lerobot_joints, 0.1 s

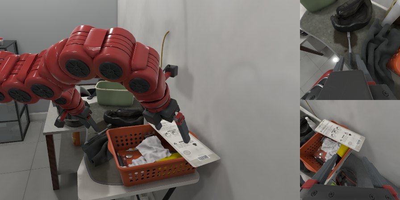R joints 57 14 -23 19 -3 -36 120, 684 -335 222, 48 31 -82, 54 -84 -1, 80. L joints -19 3 -27 22 -84 -28 64, 495 17 59, 38 39 -84, 71 -71 0, 36. Torso joints 723. Camera 459 -801 525, 30 87 -39, 95 -30 6
{"right_j1.pos": 56.7, "right_j2.pos": 14.3, "right_j3.pos": -23.3, "right_j4.pos": 18.6, "right_j5.pos": -2.7, "right_j6.pos": -36.2, "right_j7.pos": 119.5, "right_grip.pos": 100, "left_j1.pos": -19.1, "left_j2.pos": 2.8, "left_j3.pos": -27.2, "left_j4.pos": 22.4, "left_j5.pos": -84.1, "left_j6.pos": -27.8, "left_j7.pos": 64.1, "left_grip.pos": 45, "t1.pos": 722.5}

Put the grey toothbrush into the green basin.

{"right_j1.pos": 56.6, "right_j2.pos": 14.3, "right_j3.pos": -23.3, "right_j4.pos": 18.6, "right_j5.pos": -2.7, "right_j6.pos": -36.2, "right_j7.pos": 119.5, "right_grip.pos": 100, "left_j1.pos": -19.4, "left_j2.pos": 2.7, "left_j3.pos": -27.1, "left_j4.pos": 22.2, "left_j5.pos": -84.1, "left_j6.pos": -27.7, "left_j7.pos": 65.2, "left_grip.pos": 45, "t1.pos": 722.5}
